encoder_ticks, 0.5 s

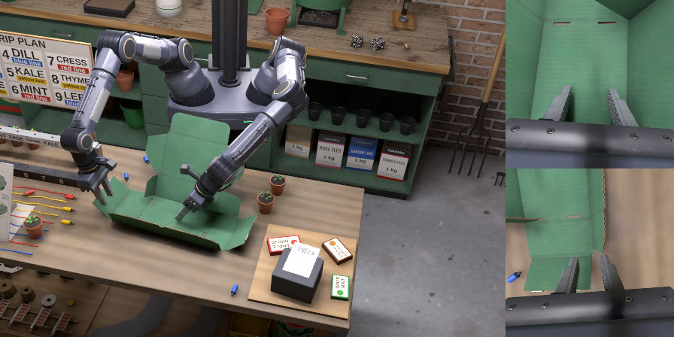R joints 18 52 -13 61 7 65 -97, 571 -393 921, 2 25 -97, 93 -36 -7, 30. L joints -7 85 32 54 -25 47 -85, 558 -164 842, -9 -54 -84, -92 37 -15, 52. Torso joints 574. Base. Camera 1892 -65 2160, -76 7 -65, 6 100 4
2250,2634,1895,2740,2126,2786,939,30,1970,3019,2409,2667,1761,2579,1080,52,574,0,0,2048

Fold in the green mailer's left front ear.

2282,2739,1915,2695,2135,2723,925,30,1970,3023,2405,2673,1757,2567,1079,52,574,0,0,2048
